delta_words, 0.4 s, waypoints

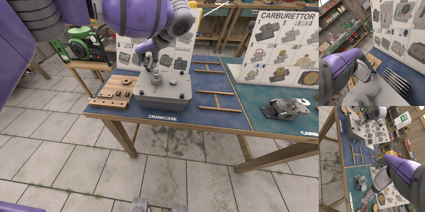R 413 118 111, 35 91 23, -54 0 84, 96, tips 15 -12 123, 21 106 124, 4 106 125, -13 107 122. L -46 256 422, -4 100 3, 87 5 -49, 0, tips 15 -35 124, 16 -58 125, 7 -44 70, -10 -40 62. Base. Camera 361, 0 77 63, 100 0 0

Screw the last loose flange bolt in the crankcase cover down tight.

R right 0t500500500 L left 1 away 1 cw 46 close 1t502482494i503517493m500500496r500500496 B500500500
